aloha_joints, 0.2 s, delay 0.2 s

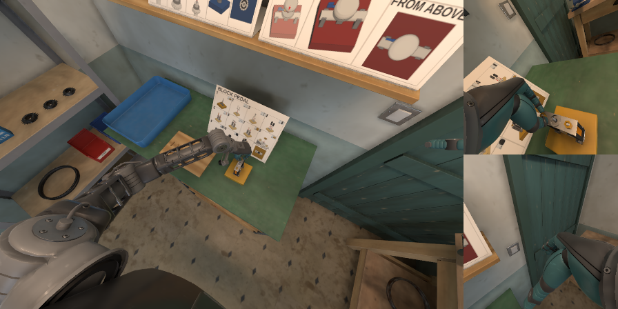R joints 113 61 -84 121 -115 98 -55, 539 -258 612, 49 29 -82, 50 -87 0, 96, tips 15 -12 123, 21 106 124, 4 106 125, -13 107 122. L joints 20 36 -37 101 45 -58 -8, 519 150 139, 0 0 -100, -73 68 0, 2, tips 15 -34 123, 16 -58 124, 6 -44 69, -10 -41 62. Torso joints 523. Base. Head 31 64. Camera 213 31 846, 38 22 -90, 51 -86 0
[0.350, 0.628, -0.646, 1.760, 0.785, -1.016, -0.137, 0.02, 0.015, -0.034, 0.123, 0.016, -0.058, 0.124, 0.006, -0.044, 0.069, -0.010, -0.041, 0.062, 1.976, 1.062, -1.461, 2.105, -2.015, 1.716, -0.968, 1.00, 0.015, -0.012, 0.123, 0.021, 0.106, 0.124, 0.004, 0.106, 0.125, -0.013, 0.107, 0.122, 0.523, 0.000, 0.000, 0.000, 0.533, 1.115]

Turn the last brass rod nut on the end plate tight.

[0.619, 0.644, -0.837, 1.487, 1.398, -1.164, -1.033, 0.00, 0.016, -0.040, 0.122, 0.017, -0.054, 0.123, 0.006, -0.045, 0.066, -0.010, -0.042, 0.060, 1.978, 1.063, -1.459, 2.103, -2.013, 1.717, -0.971, 1.00, 0.015, -0.012, 0.123, 0.021, 0.106, 0.124, 0.004, 0.106, 0.125, -0.013, 0.107, 0.122, 0.522, 0.000, 0.000, 0.000, 0.533, 1.115]
